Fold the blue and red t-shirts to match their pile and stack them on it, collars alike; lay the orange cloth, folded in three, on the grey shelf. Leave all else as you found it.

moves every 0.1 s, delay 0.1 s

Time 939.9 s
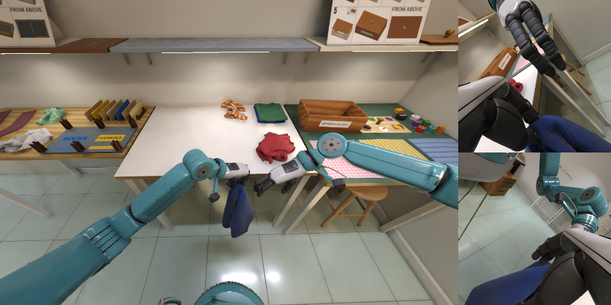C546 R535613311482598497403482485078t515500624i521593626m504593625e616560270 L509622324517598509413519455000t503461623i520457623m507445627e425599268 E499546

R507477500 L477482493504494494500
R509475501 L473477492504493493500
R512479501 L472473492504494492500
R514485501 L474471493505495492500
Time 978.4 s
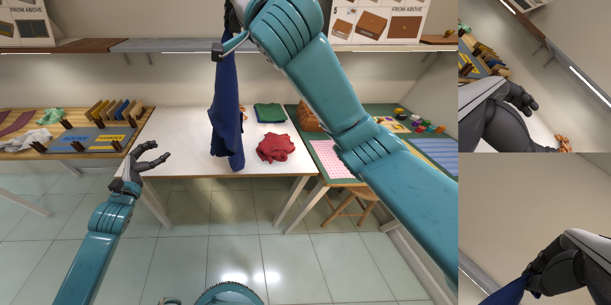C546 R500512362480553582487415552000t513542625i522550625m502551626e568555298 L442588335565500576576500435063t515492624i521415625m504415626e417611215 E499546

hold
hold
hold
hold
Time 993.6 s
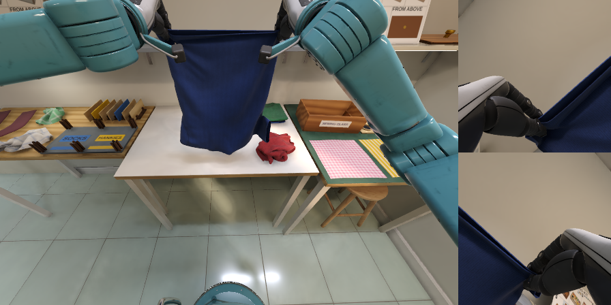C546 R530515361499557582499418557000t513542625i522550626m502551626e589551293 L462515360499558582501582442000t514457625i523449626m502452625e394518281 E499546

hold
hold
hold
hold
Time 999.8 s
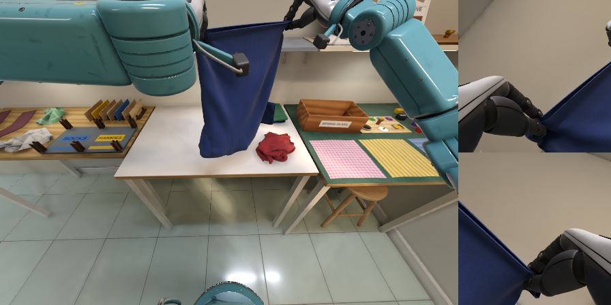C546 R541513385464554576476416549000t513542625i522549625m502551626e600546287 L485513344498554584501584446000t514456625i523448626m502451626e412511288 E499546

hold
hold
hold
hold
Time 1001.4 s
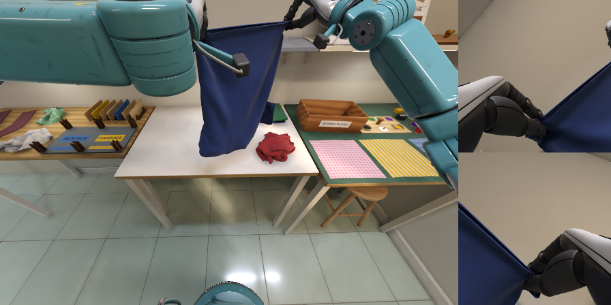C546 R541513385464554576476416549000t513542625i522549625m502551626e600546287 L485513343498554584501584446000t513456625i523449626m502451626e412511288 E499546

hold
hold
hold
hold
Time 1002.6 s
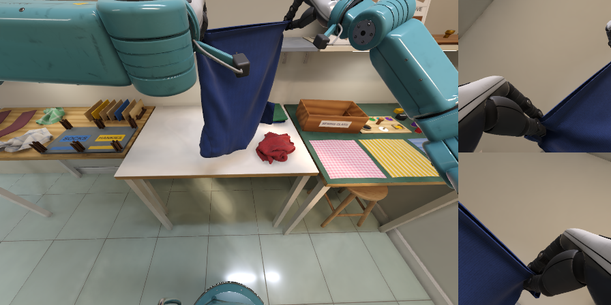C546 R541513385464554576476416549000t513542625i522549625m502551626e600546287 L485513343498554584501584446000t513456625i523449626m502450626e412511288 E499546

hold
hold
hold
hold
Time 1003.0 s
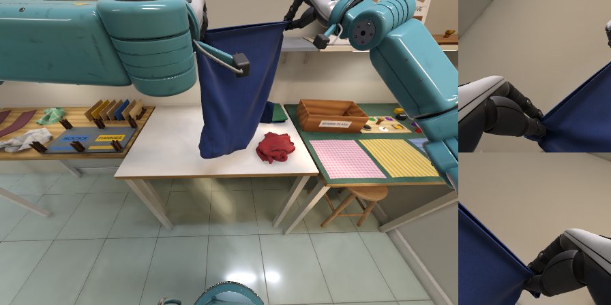C546 R541513385464554576476416549000t513542625i522549625m502551626e600546287 L485513343498554584501584446000t513456625i523449626m502450626e412511288 E499546

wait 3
B500504500
B500514500
B500528500
B500541500
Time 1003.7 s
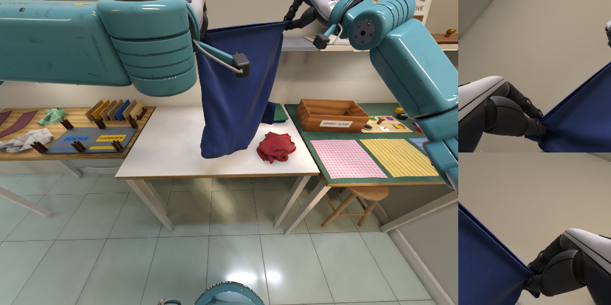C546 R541513385463554576477416549000t513542625i522549625m502551626e597546287 L485513343498554584501584446000t513456625i523449626m502450626e409510288 E499546

B500551500
B500557500
B500559500
B500557500
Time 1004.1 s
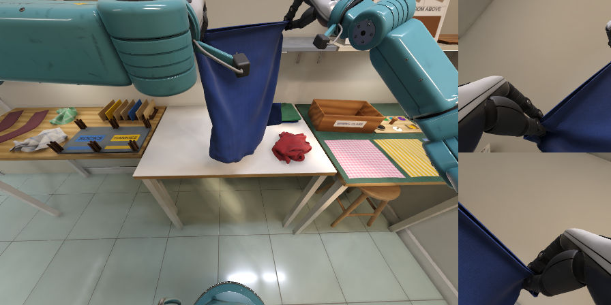C546 R541513385463554576476416549000t513542625i522549625m502551626e597546287 L485513343498554584501584446000t513456625i523449626m501450626e409511288 E499546

B500552499
B500544499
B500533500
B500520500
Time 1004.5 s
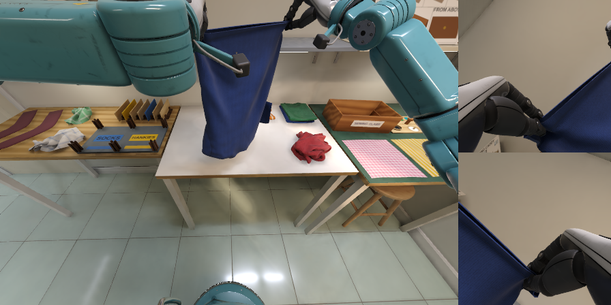C546 R541513385464555576476416549000t513542625i522549625m502551626e600546287 L485513343499554584501584446000t513455625i523449626m502450626e411511288 E499546

hold
hold
hold
hold
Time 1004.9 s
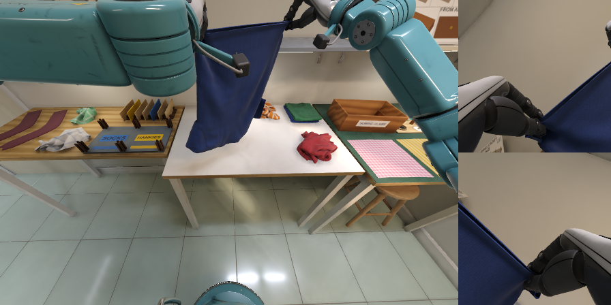C546 R541513385464554576476416549000t513542625i522549625m502551626e600546287 L485513343498554584501584446000t513455625i523449626m501450626e412511288 E499546

hold
hold
hold
L500500500
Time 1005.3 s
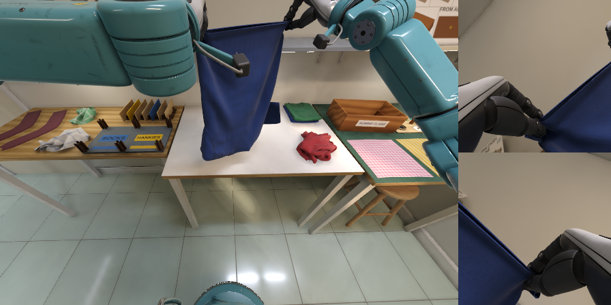C546 R541513385464554576476416549000t513542625i522549625m502551626e600546287 L485513343498554584501584446000t513455625i523449626m501450626e412511288 E499546

hold
hold
hold
hold
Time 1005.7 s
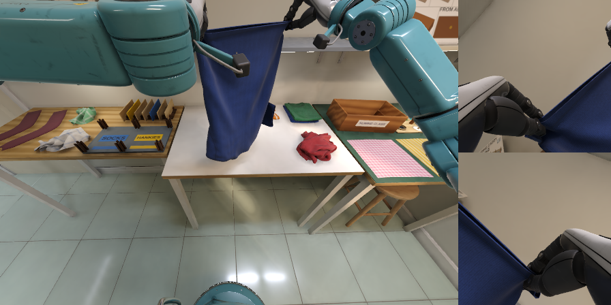C546 R541513385464554576476416549000t513542625i522549625m502551626e600546287 L485513344498554584501584446000t513455625i523449626m501450626e412511288 E499546

hold
hold
hold
hold
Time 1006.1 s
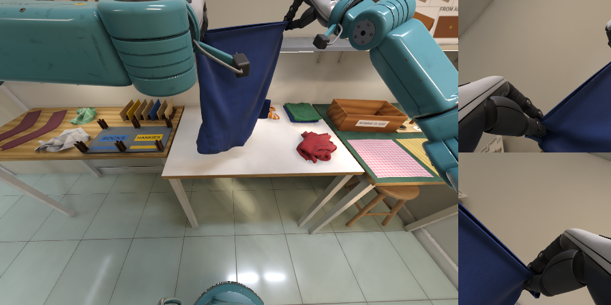C546 R541513385464554576476416549000t513542625i522549625m502551626e600546287 L485513344498554584501584446000t513455625i523449626m501450626e412511288 E499546

hold
hold
hold
hold
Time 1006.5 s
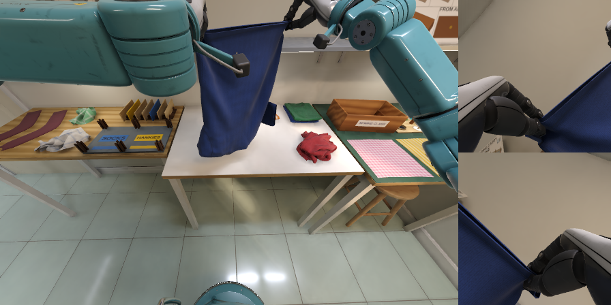C546 R541513385464554576476416549000t513542625i522549625m502551626e600546287 L485513344498554584501584446000t513455625i523449626m501450626e412511288 E499546

hold
hold
hold
hold
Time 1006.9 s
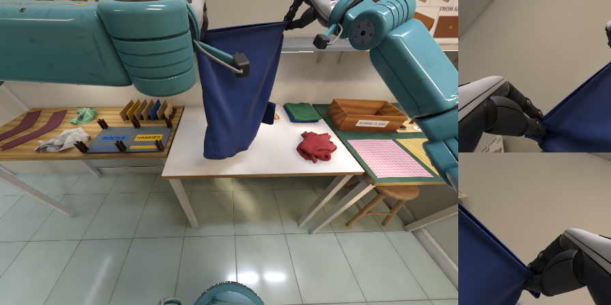C546 R541513385464554576476416549000t513542625i522549625m502551626e600546287 L485513344498554584501584446000t513455625i523449626m501450626e412511288 E499546

hold
hold
hold
hold
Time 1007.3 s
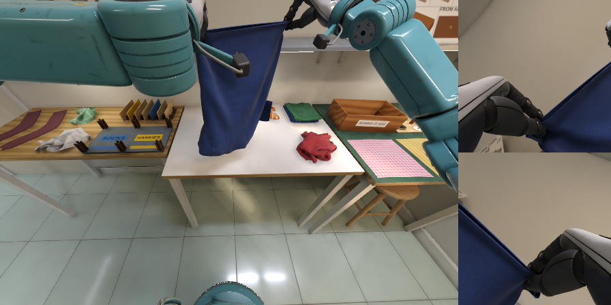C546 R541513385464554576476416549000t513542625i522549625m502551626e600546287 L485513344498554584501584446000t513455625i523449626m501450626e412511288 E499546

hold
hold
hold
hold
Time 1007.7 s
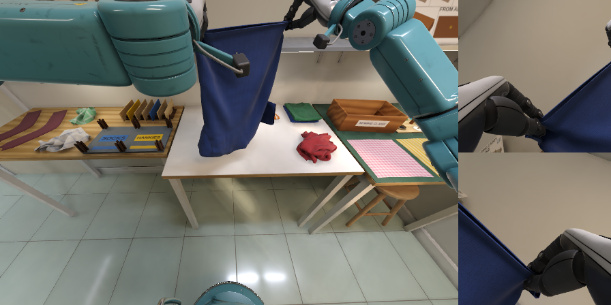C546 R541513385464554576476416549000t513542625i522549625m502551626e600546287 L485513344498554584501584446000t513455625i523449626m501450626e412511288 E499546

hold
hold
hold
hold
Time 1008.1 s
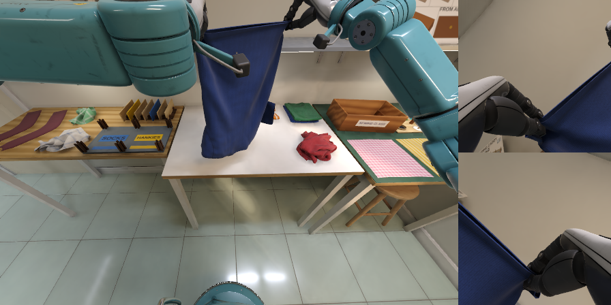C546 R541513385464554576476416549000t513542625i522549625m502551626e600546287 L485513344498554584501584446000t513455625i523449626m501450626e412511288 E499546

hold
hold
hold
hold
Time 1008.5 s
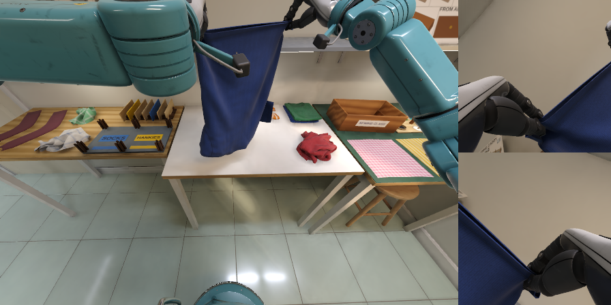C546 R541513385464554576476416549000t513542625i522549625m502551626e600546287 L485513344498554584501584446000t513455625i523449626m501450626e412511288 E499546

hold
hold
hold
hold
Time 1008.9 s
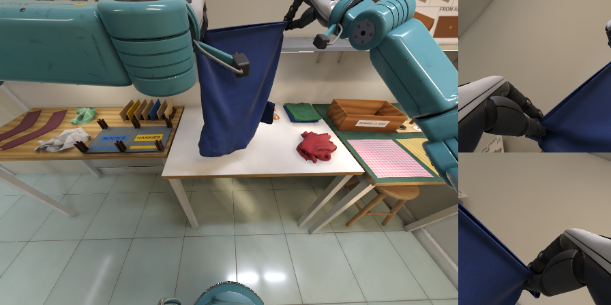C546 R541513385464554576476416549000t513542625i522549625m502551626e600546287 L485513344498554584501584446000t513455625i523449626m501450626e412511288 E499546

hold
hold
hold
hold
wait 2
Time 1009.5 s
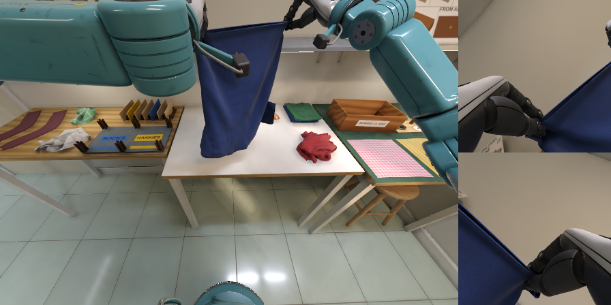C546 R541513385464554576476416549000t513542625i522549625m502551626e600546287 L485513344498554584501584446000t513455625i523449626m501450626e412511288 E499546

hold
hold
hold
hold
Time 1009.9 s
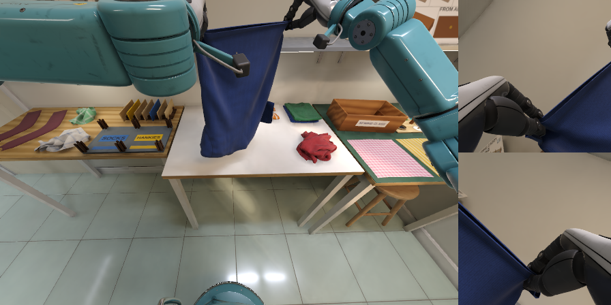C546 R541513385464554576476416549000t513542625i522549625m502551626e600546287 L485513344498554584501584446000t513455625i523449626m501450626e412511288 E499546

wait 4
R500500499
R499500492500502500500 L497500498
R498500483500505500500 L493500497
R496501473500507500500 L489500495
R495500467501508501500 L487500494
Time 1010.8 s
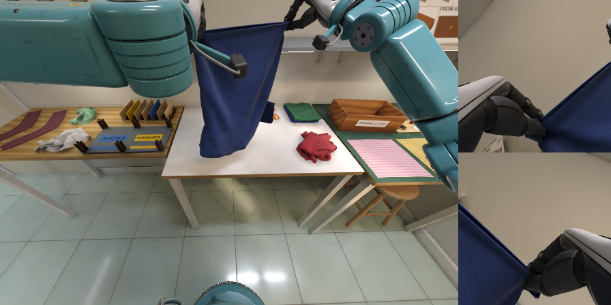C546 R540513380467554577479416550000t513542625i522549625m502552626e602550286 L483513343498554584501584446000t513455625i523449626m501450626e409511287 E499546

R495500464501508501500 L486500494
R495500464500508501500 L486499495499500500500
R495500464499509500500 L486500494
R495500464498509500500 L486500494499500500500
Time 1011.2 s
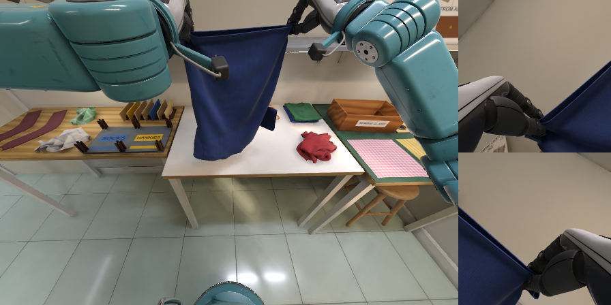C546 R539513365476553581486415551000t513542625i522550625m502552626e603554284 L477513340499555584501584445000t513455625i523449626m501450626e403512285 E499546

R494501464498508500500 L485501494498500500500e486500491
R494501464498508500500e497494504 L485501493498500500500e486498490
R494501464497509500500e493490507 L486500493498500500500
R493501465496509499500 L486501493498500500500
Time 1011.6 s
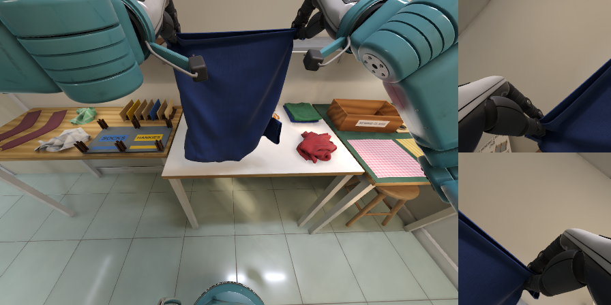C546 R537513349486555583493416554000t513542625i522550626m502552626e601552286 L471513337499557582501582443000t513455625i523449626m501450626e397512281 E499546

R492501466495509498500 L485501492496500500500
R491503469493509497500 L485504491495500500500
R492512478491507498500 L488513491493500500500
R493523487490504498500 L491523492491500500500
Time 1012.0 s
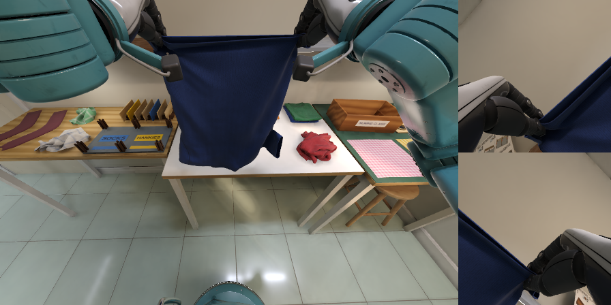C546 R534515335498561579499421561000t513542625i522550626m502552626e593547292 L465515334499561579501579439000t513455625i523449626m501450626e392514277 E499546

R496530493490501499500 L494531494490500500500
R497533496490500500500e500513499 L496534496491500500500e496509499
R498535498491500500500e503514496 L497535497491499500500
R499535499491500500500 L498534498491499500500
